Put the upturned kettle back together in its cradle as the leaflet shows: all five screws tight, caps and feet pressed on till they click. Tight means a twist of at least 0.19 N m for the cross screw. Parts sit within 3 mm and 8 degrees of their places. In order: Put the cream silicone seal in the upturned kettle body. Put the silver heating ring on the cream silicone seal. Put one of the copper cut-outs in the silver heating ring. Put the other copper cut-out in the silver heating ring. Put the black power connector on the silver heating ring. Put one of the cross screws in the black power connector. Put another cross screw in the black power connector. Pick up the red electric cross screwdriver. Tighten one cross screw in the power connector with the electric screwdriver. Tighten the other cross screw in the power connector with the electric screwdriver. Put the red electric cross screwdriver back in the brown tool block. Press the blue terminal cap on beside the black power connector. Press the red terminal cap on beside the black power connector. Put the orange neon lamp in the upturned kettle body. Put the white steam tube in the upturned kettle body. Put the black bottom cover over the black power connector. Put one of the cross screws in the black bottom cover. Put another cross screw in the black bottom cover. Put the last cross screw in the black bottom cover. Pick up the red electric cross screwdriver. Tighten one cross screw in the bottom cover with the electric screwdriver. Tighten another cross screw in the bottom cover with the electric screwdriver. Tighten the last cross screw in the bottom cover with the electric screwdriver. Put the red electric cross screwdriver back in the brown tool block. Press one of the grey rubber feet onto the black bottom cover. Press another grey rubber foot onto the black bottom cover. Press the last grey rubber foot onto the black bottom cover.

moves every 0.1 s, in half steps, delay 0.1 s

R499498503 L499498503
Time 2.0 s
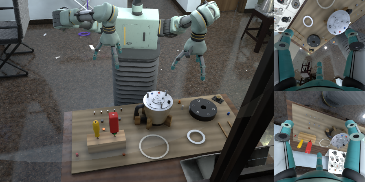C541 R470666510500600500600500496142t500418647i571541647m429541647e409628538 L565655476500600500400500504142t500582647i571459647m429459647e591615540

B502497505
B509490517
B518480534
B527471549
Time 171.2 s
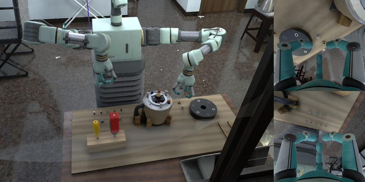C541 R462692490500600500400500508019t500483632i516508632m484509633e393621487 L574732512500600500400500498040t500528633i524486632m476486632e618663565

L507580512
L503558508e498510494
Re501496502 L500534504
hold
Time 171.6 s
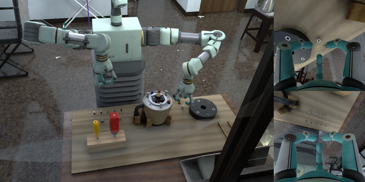C541 R462692490500600500400500508019t500483632i516508632m484509633e393621487 L575743513500600501400500499040t500528633i524486632m476486632e618666565

hold
hold
hold
hold
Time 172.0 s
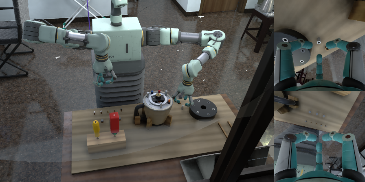C541 R462692490500600500400500508019t500483632i516508632m484509633e393620487 L575744513500600500400500499040t500528633i524486632m476486632e618665565

hold
hold
hold
L497496499
hold
hold
hold
L497496502
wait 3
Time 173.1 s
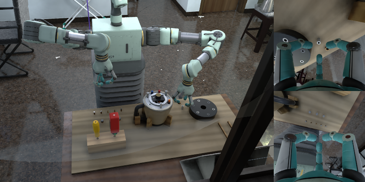C541 R462692490500600500400500508019t500483632i516508632m484509633e393620487 L575744513500600500400500499040t500528633i524486632m476486632e618665564

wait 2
L500518500t500494500i496503500m504502500
L500536500500502500500
L500548500t500495500i496502500m504502500
L498546501t500497500i496502500m504502500
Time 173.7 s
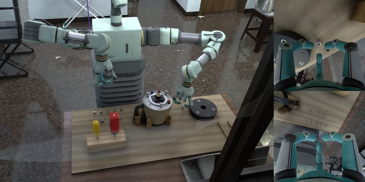C541 R462692490500600500400500508019t500483632i516508632m484509633e393620487 L575749513500600501400500500030t500522633i520488632m479488632e618666563

L498530501t500498500i496502500m504502500
L498516501497500499500t500498500i496502500m504502500
Lt500497500i496502500m504503500
Lt500496500i496502500m504503500
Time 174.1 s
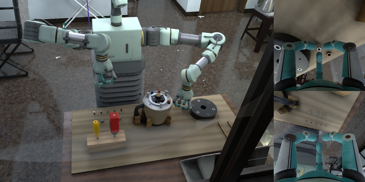C541 R462692490500600500400500508019t500483632i516508632m484509633e393620487 L575753512500600500400500500021t500519633i516491633m484491632e618668562

Lt500496500i496503500m504503500
Lt500496500i496503500m504502500
Lt500496500i496503500m504502500
Lt500496500i496502500m504502500
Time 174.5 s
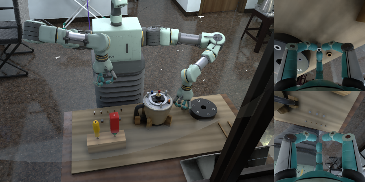C541 R462692490500600500400500508019t500483632i516508632m484509633e393620487 L575753512500600500400500500011t500514633i512494633m488493633e618668562

Lt500495500i495502500m504502500
Lt500500499i499500499m501500499
Lt500498497i496502496m504502496
Lt500496496i493505494m507504494
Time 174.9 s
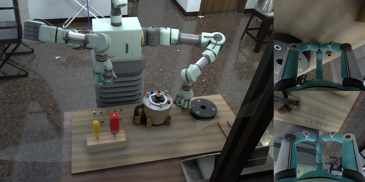C541 R462692490500600500400500508019t500483632i516508632m484509633e393620487 L575753512500600500400500500008t500512632i510494632m490494632e618668562

Lt500494496i491505493m509505494
hold
L497494502
L497480502
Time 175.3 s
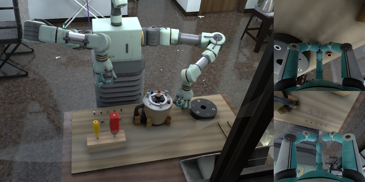C541 R462692490500600500400500508019t500483632i516508632m484509633e393620487 L575753512500600500400500500006t500512632i510495632m490495632e618668562

L497462502
L498430501
L497404502
L492378498500498500500
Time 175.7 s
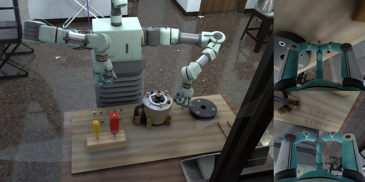C541 R462692490500600500400500508019t500483632i516508632m484509633e393620487 L575742512500600499400500500006t500512632i510495632m490495632e618666565

L484366494500496500500
L469362484502492499500
L453364478502488499500
L436374467502484499500
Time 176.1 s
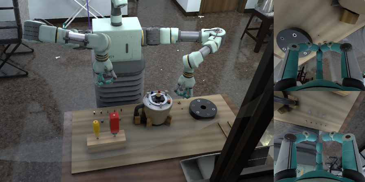C541 R462692490500600500400500508019t500483632i516508632m484509633e393620487 L572724510500600499400500497006t500512632i510495632m490495632e617659563

L422382459500480500500
L411396452501476502500
L400408447501472502500e445424390
L392424441501470502500e435432382
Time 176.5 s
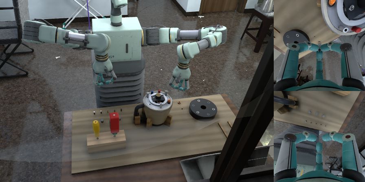C541 R462692490500600500400500508019t500483632i516508632m484509633e393620487 L559707503500600500401500485006t500512632i510495632m490495632e612649549

L384436436500468500500
L377452433500466500500
L375468433500466500500
L375488433500466500500
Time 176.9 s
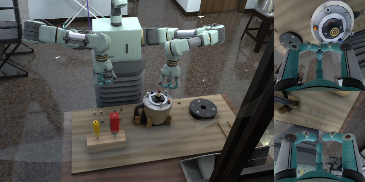C541 R462692490500600500400500508019t500483632i516508632m484509633e393620487 L542699492501600500405501467006t500512632i510495632m490495632e600640530

L381506436498468501500
L396528445498472501500
L421544458498478501500
L448548474
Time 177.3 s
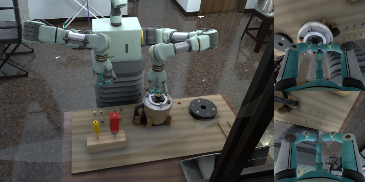C541 R462692490500600500400500508019t500483632i516508632m484509633e393620487 L525702482501600500412501453006t500512632i510495632m490495632e587640514

L473544487498492501500
L488528496
hold
hold
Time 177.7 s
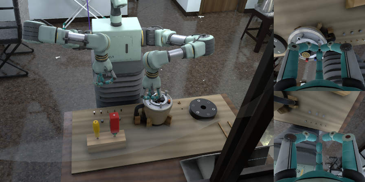C541 R462692490500600500400500508019t500483632i516508632m484509633e393620487 L522708480500600500414500450006t500512632i510495632m490495632e585644510

hold
hold
L499498503
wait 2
Lt500495497i492506494
hold
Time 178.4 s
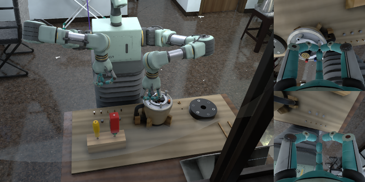C541 R462692490500600500400500508019t500483632i516508632m484509633e393620487 L522708480500600500414500450006t500512632i510495632m491495632e585644510

L499498503
L502498503
hold
hold
L499498503
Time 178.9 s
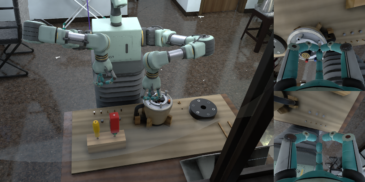C541 R462692490500600500400500508019t500483632i516508632m484509633e393620487 L522708480500600500414500450006t500512632i510495632m491495632e585644510

hold
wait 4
L500504500
L500512500
L500516500
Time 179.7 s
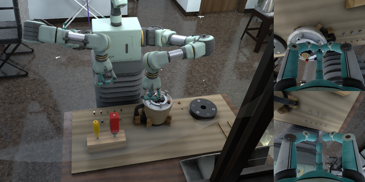C541 R462692490500600500400500508019t500483632i516508632m484509633e393620487 L522709480500600500414500450006t500512632i510495632m491495632e585645510

L501518502
L499518503
L499518503
L499518503
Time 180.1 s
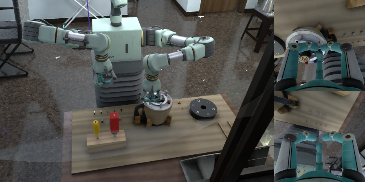C541 R462692490500600500400500508019t500483632i516508632m484509633e393620487 L522712480500600500414500450006t500512632i510495632m491495632e585647510

L499516503
L499512503
hold
hold
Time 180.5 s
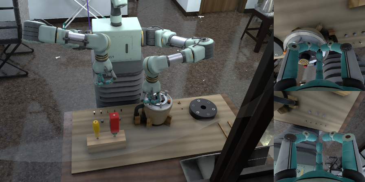C541 R462692490500600500400500508019t500483632i516508632m484509633e393620487 L522715480500600500414500450006t500512632i510495632m491495632e585648509

hold
hold
L498496501t500497499i495503497m504502498
Lt500500499i499500500m501500500
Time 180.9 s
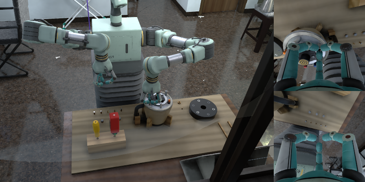C541 R462692490500600500400500508019t500483632i516508632m484509633e393620487 L522715480500600500414500450006t500512632i510495632m491495632e585648509

Lt500502500i501499500m499499500
L498494501t500503500i502499500m498499500
L499480503t500504500i503498499m497498499
L502462503
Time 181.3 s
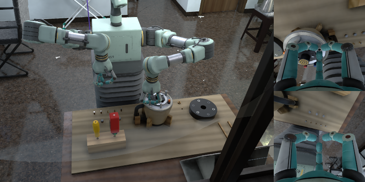C541 R462692490500600500400500508019t500483632i516508632m484509633e393620487 L522714480500600500414500450012t500516632i512494632m488493632e585648509

L508438509t500501500i503498500m497499500
L519424514m498499501
L534428524
L545444530t500501501m499499501
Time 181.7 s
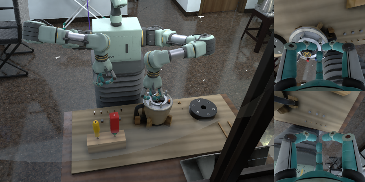C541 R462692490500600500400500508019t500483632i516508632m484509633e393620487 L524704482500600499414500450017t500517632i515492632m486492632e587642513

L546464532
L539478528
L523488518
hold
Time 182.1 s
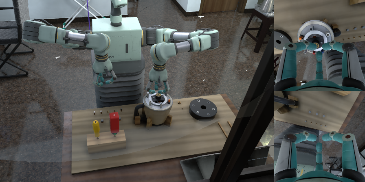C541 R462692490500600500400500508019t500483632i516508632m484509633e393620487 L531700486500600499414500450018t500518633i515492632m485491633e592640519

hold
hold
Li501499501m499500500
Lt500512506i510494507m489494507
Lt500542512i536479514m463479514
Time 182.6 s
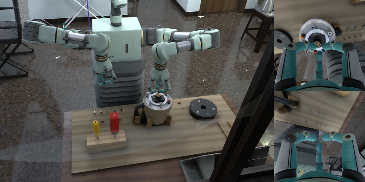C541 R462692490500600500400500508019t500483632i516508632m484509633e393620487 L531700486500600500414500450024t500521635i518490634m483490634e593640520

Lt500567505i563463505m436463505
Lt500574487i567461488m433461488
Lt500550482
Li522487485m479488485
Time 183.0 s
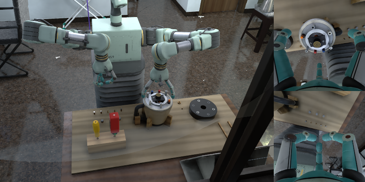C541 R462692490500600500400500508019t500483632i516508632m484509633e393620487 L531700486500600500414500450142t500602632i588449635m412449635e593640520

hold
hold
R507514507t500496501i503503501m497502500 L516494506i499501501m501500501
R513534513t500492501i506504501m494504500 L538492511t500497502i495503504m504502503
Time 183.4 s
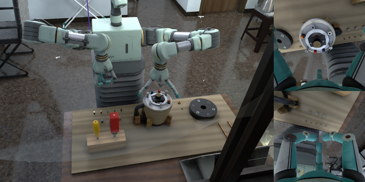C541 R462693490500600500400500508023t500480633i517510633m483510633e393620487 L532699487500600500414500450142t500609628i594446630m407446630e593640520

R527566523t500493500i506504500 L572496521t500498501i499500501m500499500
R538590530 L599506530m499500499
R548610538 L621518535
R550620542 L632528540i501500499
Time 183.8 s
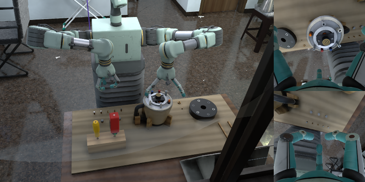C541 R467704493500600500400500508034t500475632i522513633m479512633e401626481 L544700490500600499414500450142t500607629i593446631m407446631e602642531

R551626543 L634534540
R548628543 L634538540
R548628543 L632544540m499499499
R545626540 L632550540
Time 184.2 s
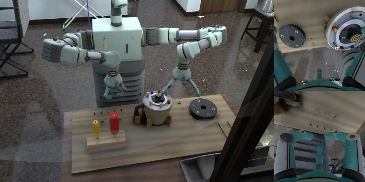C541 R476727500499600500400499508034t500475632i522513633m478513633e416639473 L568707497500600500414499450142t500607629i594446630m407447631e612649549

R540614536 L629556539
R534598531e569578482 L627560536
R524576523e553560490 L622568536
R514554515 L617576535
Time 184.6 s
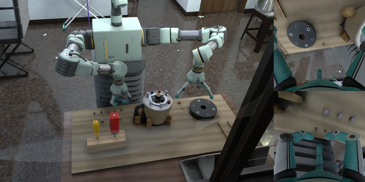C541 R481741505499600500400499508034t500475632i522513633m478513633e428652470 L585716502499600500414499450142t500607629i594446630m407446630e617658565

R505532508 L607586534
L595594530
L574594524
L554590518
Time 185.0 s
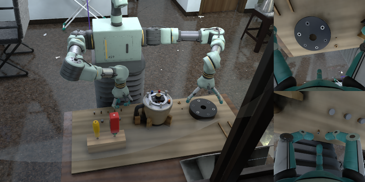C541 R482745506500600500400500508034t500475632i522513633m478513633e430655470 L601730507500600500414500450142t500607629i594446630m407446630e619666575

L532572510
L516554506
L505530504
L499514503
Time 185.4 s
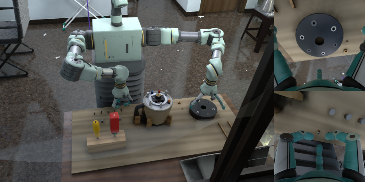C541 R482745505500600500400500508034t500475632i522513633m478513633e430655470 L606740508500600500414500450142t500607629i594446630m407446630e619668576

hold
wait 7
L496496500
hold
hold
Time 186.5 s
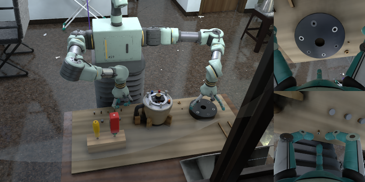C541 R482745506500600500400500508034t500475632i522513633m478513633e430655470 L605741508500600500414500450142t500607629i594446630m407446630e619668576

L498496501
hold
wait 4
L497524502t500491508i492505506m508505506
L497548502t500487511i489506509m511507509e497500481
